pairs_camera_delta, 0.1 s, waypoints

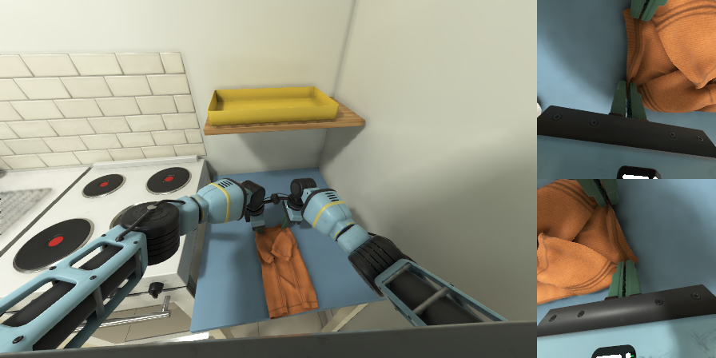R 67 192 751, -27 77 57, -17 -62 76, 2. L -34 207 736, 11 77 63, 15 61 -78, 4. Base. Head -3 40. Camera 1448, 0 -76 -64

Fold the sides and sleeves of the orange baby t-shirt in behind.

R: position x=+1 y=-2 z=-3 rotation rx=-0.1 ry=-0.2 rz=-0.2 grip=-2 | L: position x=+0 y=-1 z=-2 rotation rx=+0.1 ry=-0.4 rz=-0.3 grip=+2 | base forward=+0 left=+0 turn_left=+0.0
